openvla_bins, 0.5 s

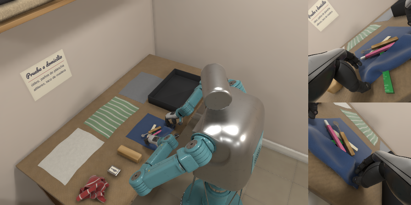R 115 157 1579, 5 73 68, -84 -34 43, 10, tips 15 34 124, 21 59 125, 5 59 125. L -3 272 1446, -6 58 81, 84 47 -27, 56, tips 15 -11 124, 21 -82 125, 4 -83 125. Base. Camera 2006, -6 -73 -68

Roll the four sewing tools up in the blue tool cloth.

128 128 128 128 128 128 29 128 128 128 128 128 128 127 128 128 128 128 128 128 128 128 151 128 128 128 128 128 128 128 128 128 128 128 128
